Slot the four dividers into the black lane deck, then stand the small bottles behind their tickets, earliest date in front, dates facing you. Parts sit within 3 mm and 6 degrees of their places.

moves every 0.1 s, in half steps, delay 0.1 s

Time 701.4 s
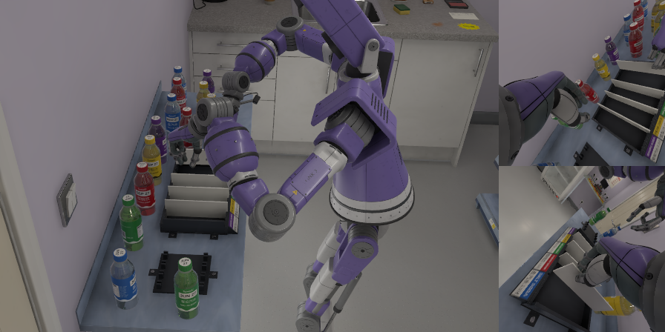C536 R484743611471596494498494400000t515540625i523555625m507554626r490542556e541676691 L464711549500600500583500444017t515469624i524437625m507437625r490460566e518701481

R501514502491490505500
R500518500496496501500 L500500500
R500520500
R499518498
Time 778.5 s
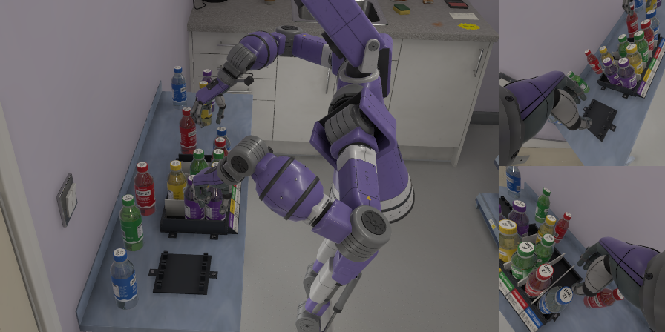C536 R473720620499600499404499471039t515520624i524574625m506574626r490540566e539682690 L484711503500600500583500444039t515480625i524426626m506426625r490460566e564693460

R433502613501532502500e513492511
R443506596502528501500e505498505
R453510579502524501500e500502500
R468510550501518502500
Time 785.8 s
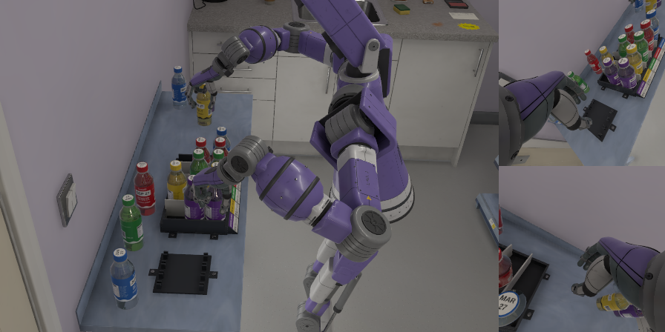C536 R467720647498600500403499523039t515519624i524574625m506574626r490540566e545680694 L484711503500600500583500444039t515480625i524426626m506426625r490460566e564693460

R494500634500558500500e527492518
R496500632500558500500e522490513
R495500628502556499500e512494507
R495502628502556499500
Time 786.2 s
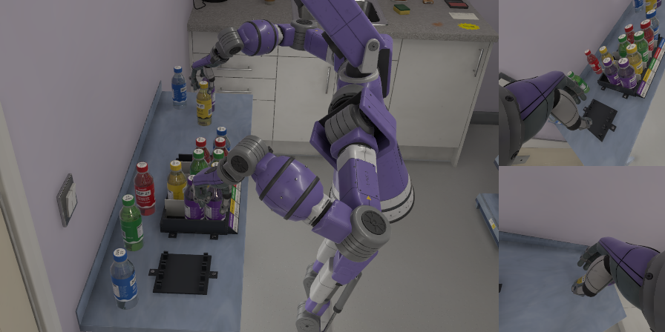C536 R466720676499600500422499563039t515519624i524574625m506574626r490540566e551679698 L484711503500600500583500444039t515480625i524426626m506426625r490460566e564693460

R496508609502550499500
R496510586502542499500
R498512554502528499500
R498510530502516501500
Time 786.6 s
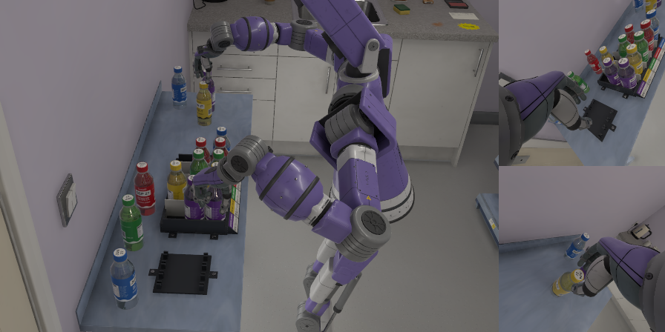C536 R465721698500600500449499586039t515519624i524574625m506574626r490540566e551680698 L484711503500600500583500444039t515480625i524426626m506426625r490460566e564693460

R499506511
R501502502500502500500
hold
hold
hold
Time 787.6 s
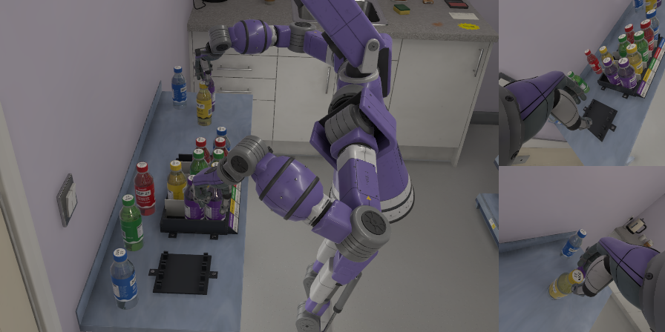C536 R465726701499600501453499588039t515519624i524574625m506574626r490540566e551682697 L484711503500600500583500444039t515480625i524426626m506426625r490460566e564693460

R500514500
R500508500t499504500i500495500m500495500
R500504500t499504500i500495500m500496500
Ri500495500m500496500
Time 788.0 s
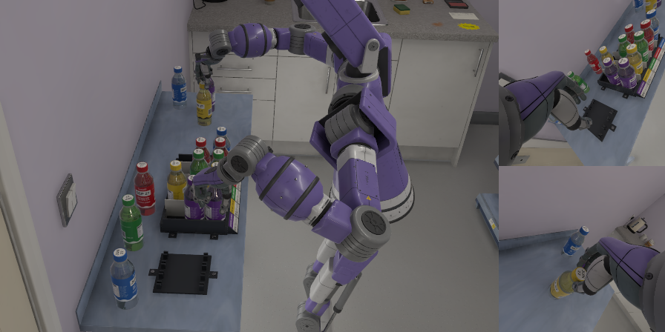C536 R465729701499600501453499588029t515524624i524569625m506569625r490540566e551683697 L484711503500600500583500444039t515480625i524426626m506426625r490460566e564693460

Rt500499500i500499500m501500500
Rt501508498i499497499m500497499r500500499
R500502500t502516496i499494498m500494498r500500497
Rt502522493i498490497m499491496
Rt502520494m499490496r500500497
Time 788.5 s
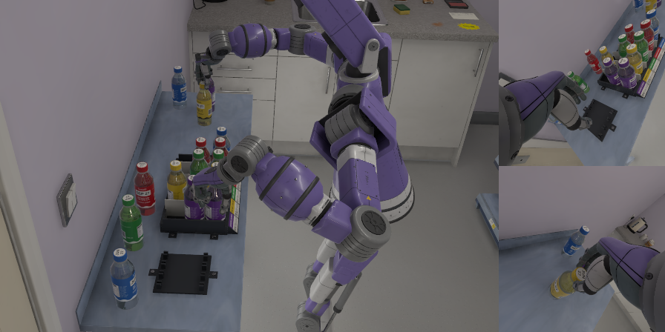C536 R465729701499600501453499588025t515526624i524567625m506567625r490540565e551683697 L484711503500600500583500444039t515480625i524426626m506426625r490460566e564693460

Ri498489497m500489496r500500497
R500496500
R501492498r500500497
R500480492500498500500i499489497r500501497e500486500
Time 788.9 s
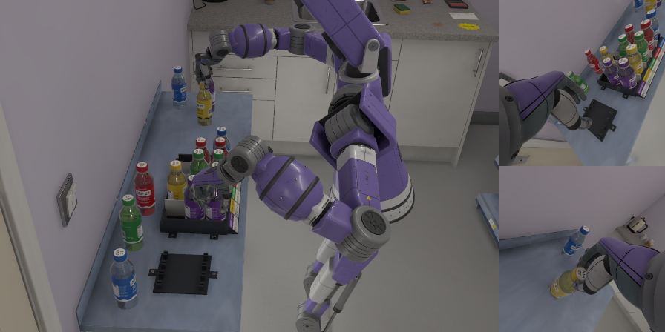C536 R465729701499600501453499588024t515527624i523567625m506566625r490540561e551683697 L484711503500600500583500444039t515480625i524426626m506426625r490460566e564693460

R500466484500494500500e501480502
R500452463500486500500
R501444442500478500500r500501498
R500434421500468500500
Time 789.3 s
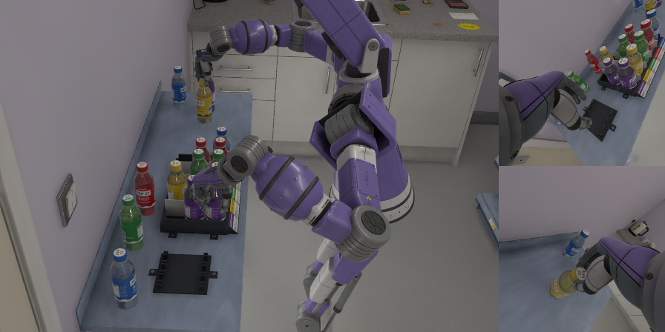C536 R465724696500600501448499586024t515527624i524566625m507566625r490541558e551680698 L484711503500600500583500444039t515480625i524426626m506426625r490460566e564693460

R502436406500462500500
R501434394500458500500r500501499e485474491
R502432390500456500500e480470487
R502434390499456498500e473472482
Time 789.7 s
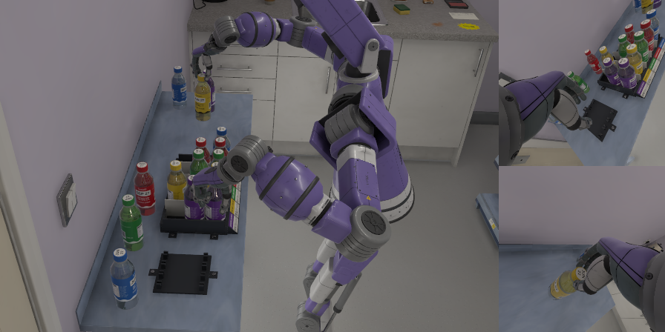C536 R466709677499600501427498568024t515527624i524566625m507566625r490542557e549676697 L484711503500600500583500444039t515480625i524426626m506426625r490460566e564693460

R501436388498456499500e467472478
R501436388498456499500e464470472
R501432388498456501500e463468469
R501434386500456500500e459466461
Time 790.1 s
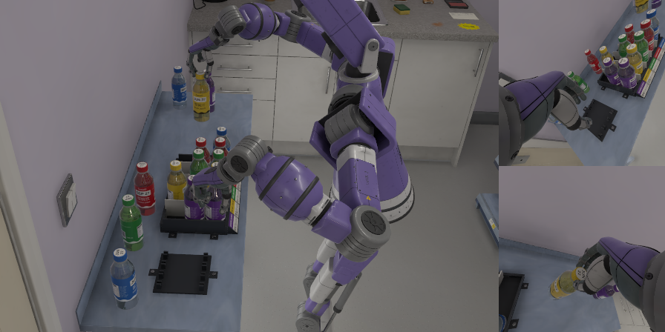C536 R466696652499600501409499540024t515527624i524566625m507566625r490543556e543669692 L484711503500600500583500444039t515480625i524426626m506426625r490460566e564693460

R501436386500456500500e458468457
R501442388498456501500e459470453
R503452385498456501500e457474449
R503460379500454500500e456478443
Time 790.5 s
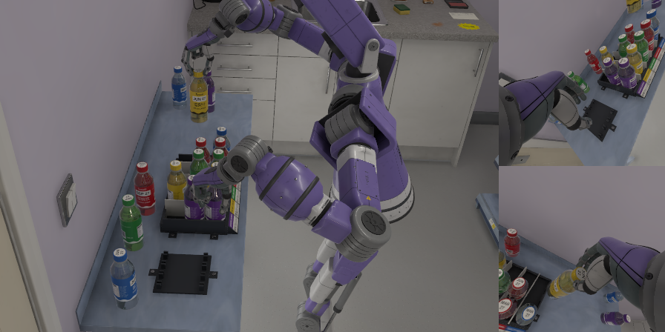C536 R467682628499600500400499508024t515527624i524566625m507566625r490543556e533662683 L484711503500600500583500444039t515480625i524426626m506426625r490460566e564693460

R503476379500456500500e459486439
R502484375498456501500e459490432
R502494375498456501500e461496430
R501506380498456501500e461504430
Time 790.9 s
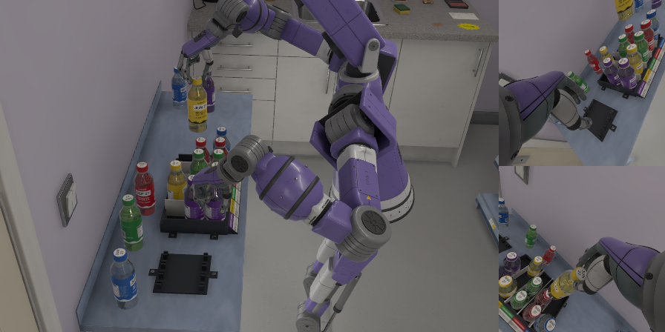C536 R467676600499600500404499474024t515527624i524566625m507566625r490543556e524658668 L484711503500600500583500444039t515480625i524426626m506426625r490460566e564693460

R501514388498456501500e468510434
R502534406498456501500e473524447
R501554427500456500500
R499582459500458500500
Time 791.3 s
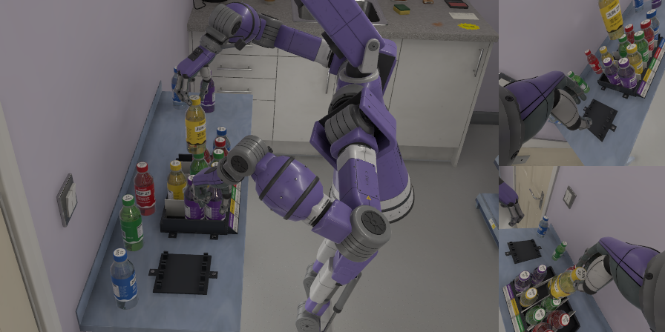C536 R468680576499600499418499443024t515527624i524566625m507566625r490543556e517661654 L484711503500600500583500444039t515480625i524426626m506426625r490460566e564693460

R500602477498456501500
R500616494498458501500
R500622500498458501500
R500610500498462501500e508568506
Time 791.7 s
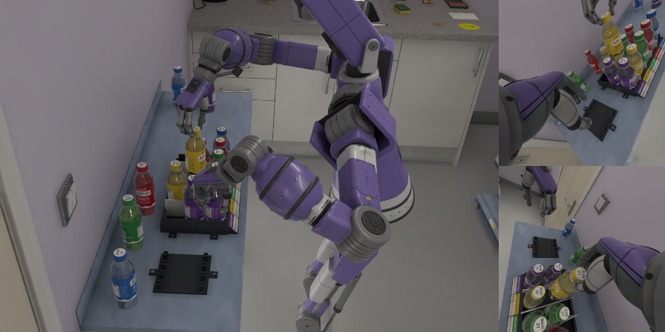C536 R468702570499600499441499419024t515527624i524566625m507566625r490543556e515676653 L484711503500600500583500444039t515480625i524426626m506426625r490460566e564693460

R502596499500468500500e507554502
R502574499500476500500e506542498
R500554500500486500500e503532497
R500528500500492500500e504516499
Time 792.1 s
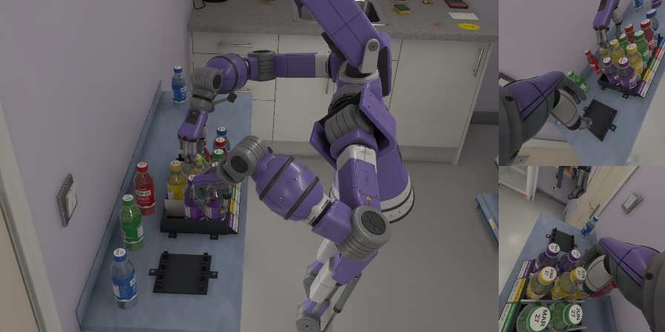C536 R468723570500600499462499408024t515527624i524566625m507566625r490543556e516690653 L484711503500600500583500444039t515480625i524426626m506426625r490460566e564693460

R501518502e502508499
R500504500
R500504500t501515496i499492498m499492497
Rt500505499i500497499m500497499
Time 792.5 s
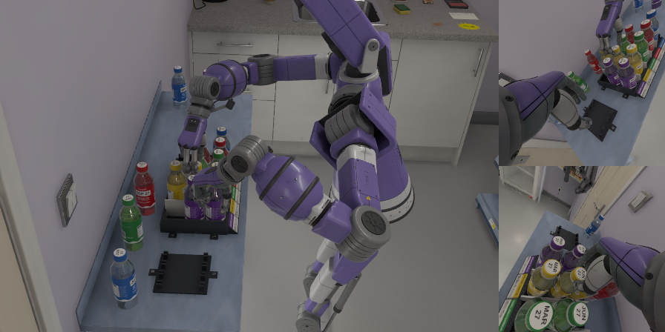C536 R468728570500600499465499406024t515527624i524566625m507566625r490543556e517692653 L484711503500600500583500444039t515480625i524426626m506426625r490460566e564693460

R500502500t500499500i500501500m500501500
Rt500499500
Rt500498500i500502500m500502500
Rt500498500i500503500m500503500
Rt500495500i500506500m500506500r500499501
Ri499505500r500499505
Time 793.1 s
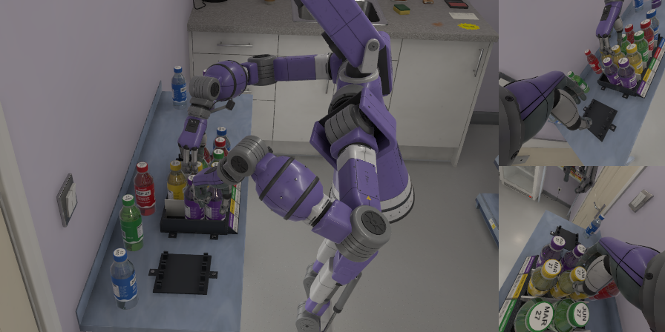C536 R468729569500600499465499406028t515524624i525569625m506568625r490543556e517692653 L484711503500600500583500444039t515480625i524426626m506426625r490460566e564693460

Rr500497506
Rr500498506
Rm500501500r500499505
Rr500500504
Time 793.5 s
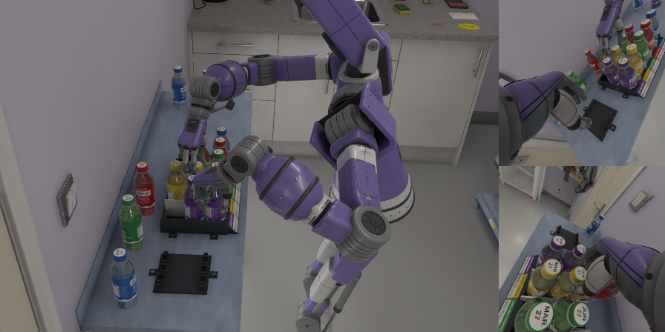C536 R468729570500600499465499406038t515520624i524574625m506573625r490540562e517692653 L484711503500600500583500444039t515480625i524426626m506426625r490460566e564693460

R500494500
R501484502500502500500
R503466503500506500500
R503450512500512500500
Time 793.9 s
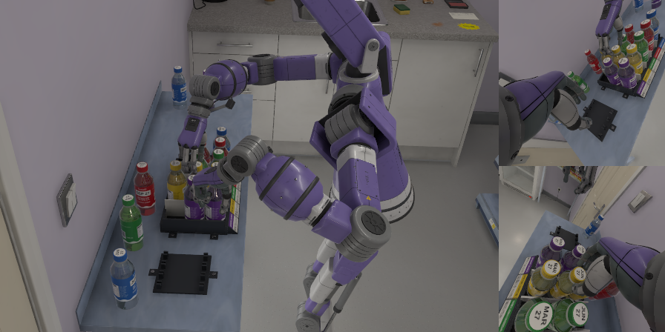C536 R468727570500600499465499406039t515520624i524574625m507574625r490540566e516691653 L484711503500600500583500444039t515480625i524426626m506426625r490460566e564693460

R508444531500520500500
R515450556500528500500
R522466583500532500500
R527482602502534499500 L498500501
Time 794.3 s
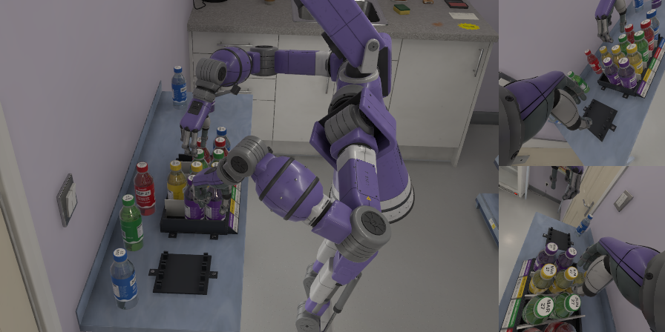C536 R470716576499600499451498413039t515520624i524574625m507574625r490540566e518686660 L484711503500600500583500444039t515480625i524426626m506426625r490460566e564693460

R530492612502534499500e558490592 L491500496
R532494612499534498500 L479502491
R531494618499536498500 L457504480
R531496618501536498500 L435508472500498500500
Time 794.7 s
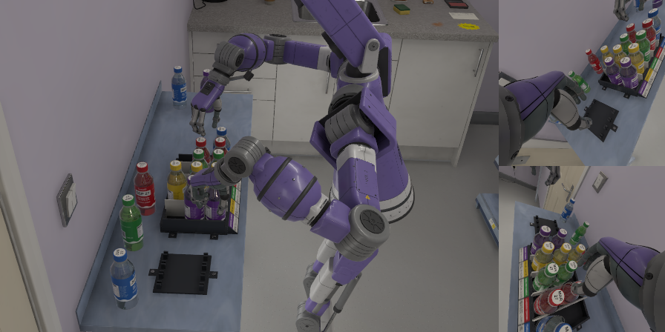C536 R475714597499600499433499426039t515520624i524574625m507574625r490540566e530684680 L483711502500600500583500444039t515480625i524426626m506426625r490460566e563692460

R530498614501534498500 L416514464
R530496614501534498500 L404516457501498502500
R530496614501536498500 L399516455
R531494618502536499500e594482549 L396518453499496502500
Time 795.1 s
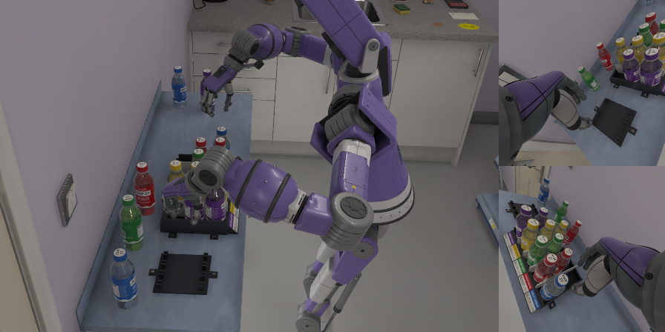C536 R483712625499600499414499449039t515520624i524574625m507574625r490540566e548684696 L465714494500600501583500445039t515480625i524426626m506426625r490460566e552683459

R530496614502534499500e594480541 L399518455499496502500
R530496612499534498500 L401518456
R527496602499532498500 L409522460
R523498585501526498500 L425524468499498504500
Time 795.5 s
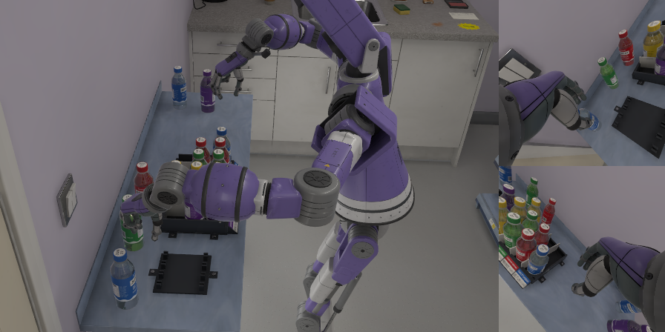C536 R489711648499600500404499471039t515520624i524574625m507574625r490540566e569680705 L445717485500600501584500446039t515480625i524426626m506426625r490460566e535671465

R515500558502518499500 L451520478
R509500533500510500500 L472514487
R506500515
L496502499
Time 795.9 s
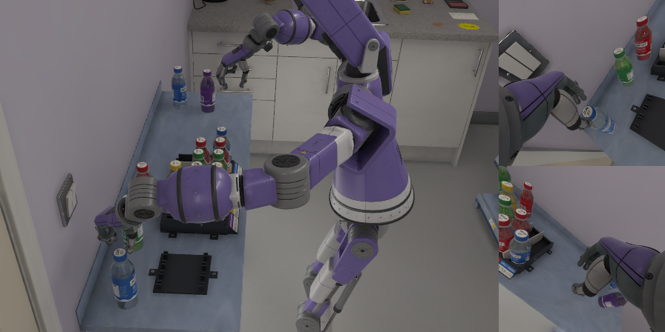C536 R493711665500600500401500489039t515520624i524574625m507574625r490540566e579679707 L431722479499600501585501447039t515480625i524426626m506426625r490460566e523668471

hold
L500500500
hold
hold
L500508500
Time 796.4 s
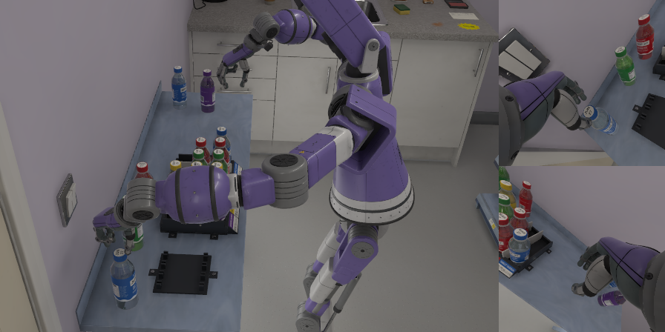C536 R493711665500600500401500489039t515520624i524574625m507574625r490540566e580679707 L431722479498600501585502447039t515480625i524426626m506426625r490460566e523668472

L500518500
L500526500
L500526500t500497500i500504500m500503500
L500520500t500495500i500506500m500505500
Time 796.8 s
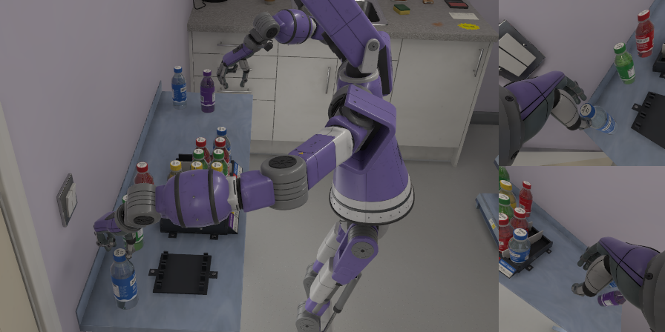C536 R493711665500600500401500489039t515520624i524574625m507574625r490540566e580679707 L431726479498600501585502447039t515480625i524426626m506426625r490460566e523669472

L500514500t500495500i500506500m500505500
L500510500t500495500i500506500m500505500
Lt500495500i500501500m500505500
L500502500t500495500m500505500
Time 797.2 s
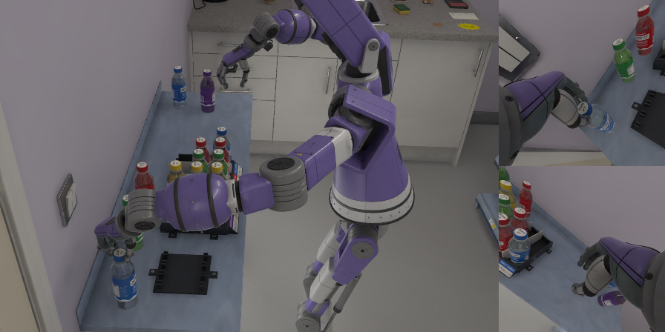C536 R493711665500600500401500489039t515520624i524574625m507574625r490540566e580679707 L431729479498600501585502447028t515475625i524433626m506432626r490460566e522670472

Lt500499499i499503499m500501499
Lt501491498i499508498m500504498r500500499
Lt502483495i498512497m500508496r500500497
Lt502478493i498513497m500510496
Lr500500497
Lr500500497
L500496500
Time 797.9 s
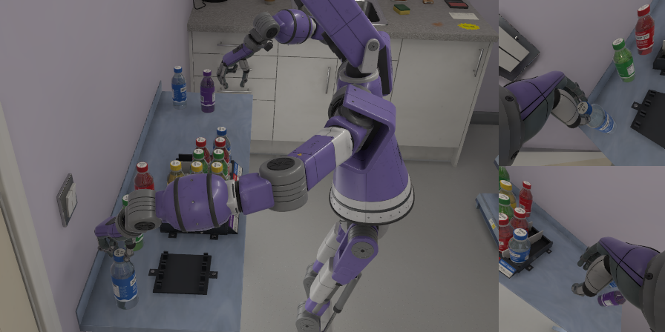C536 R493711665500600500401500489039t515520624i524574625m507574625r490540566e580679707 L431729479498600501585502447024t515472624i524434626m507434625r490460563e522670472

L502490499r500500497
L500476500
L501458502r500499497
L503438510
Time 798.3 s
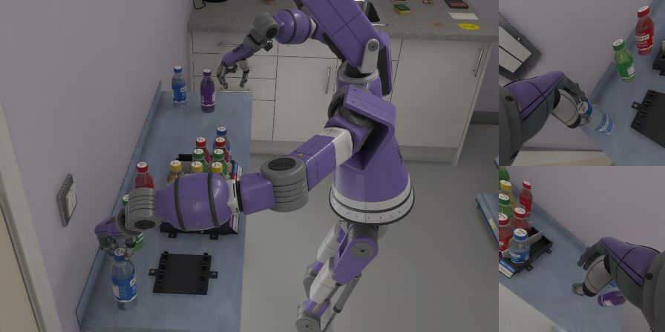C536 R493711665500600500401500489039t515520624i524574625m507574625r490540566e580679707 L431727479498600501585502447024t515473624i524434626m507434625r490460559e523670471

L505420517
L509408533r500499498
L514406552
L521412571499502498500
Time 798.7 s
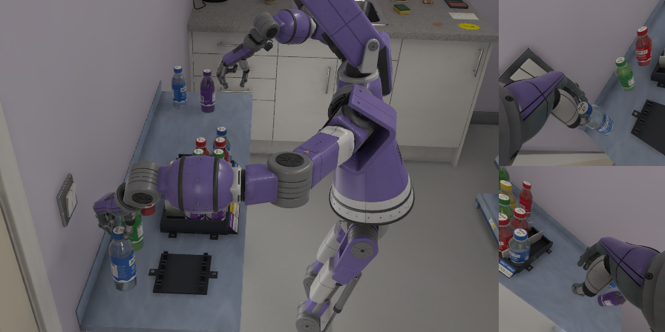C536 R493711665500600500401500489039t515520624i524574625m507574625r490540566e580679707 L432711483498600501585502447024t515473624i524434626m507434625r490459557e525666470

L525416586r499498499
L527420594
L528424598502502499500
L529428602e493468512
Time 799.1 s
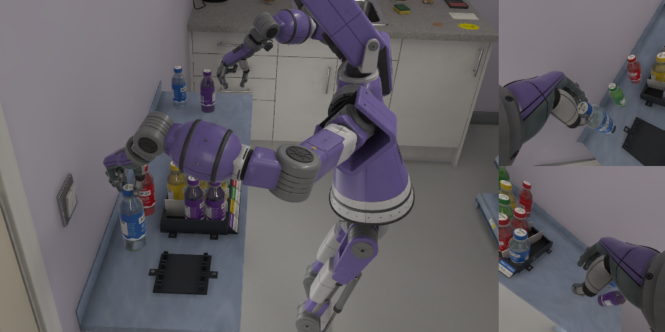C536 R493711665500600500401500489039t515520624i524574625m507574625r490540566e580679707 L437693500499600500584501446024t514473624i524434626m507434625r489457555e527662470

L530434606e490460517
L533448607499502498500e489464520
L532462612500504500500e482462526
L532476613502504499500e482462527
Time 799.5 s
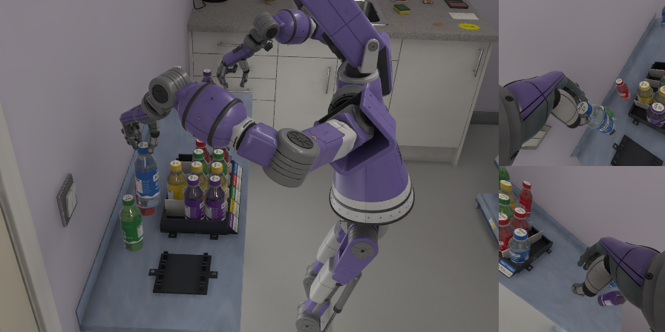C536 R493711665500600500401500489039t515520624i524574625m507574625r490540566e580679707 L443680523499600500584501445024t514473624i524434626m507434625r489456555e524654474

L534486621
L536494621
L534496621500502500500
L534498621e471456555
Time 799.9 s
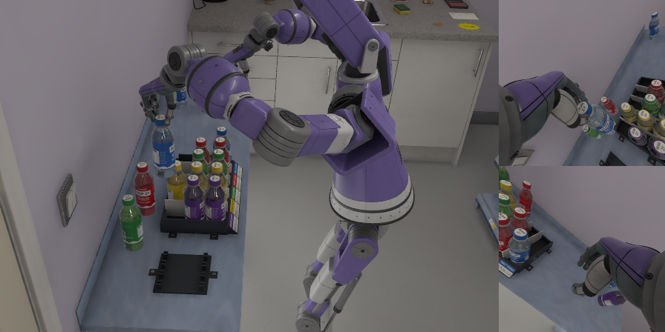C536 R493711665500600500401500489039t515520624i524574625m507574625r490540566e580679707 L449677546499600500583501444024t514473624i524434626m507434625r489456555e519646481

L537498623502502499500e471454564
L537496625502502499500e471458570
L534500621e472458580
L535496623500502500500e478456587
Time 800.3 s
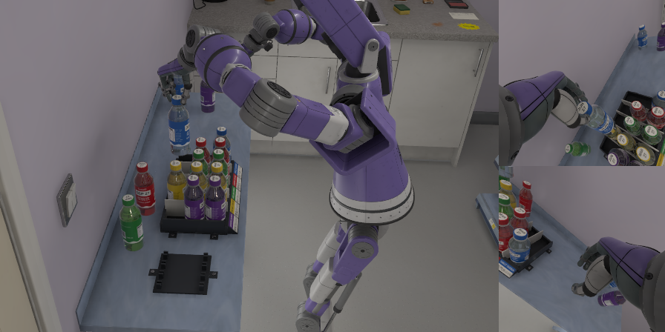C536 R493711665500600500401500489039t515520624i524574625m507574625r490540566e580679707 L458677576499600500582501443024t514473624i524434626m507434625r489456555e512637495

L534502621500504500500e477466593
L535500615e482474590
L533514607e484482589
R500502500 L525536585e486494572
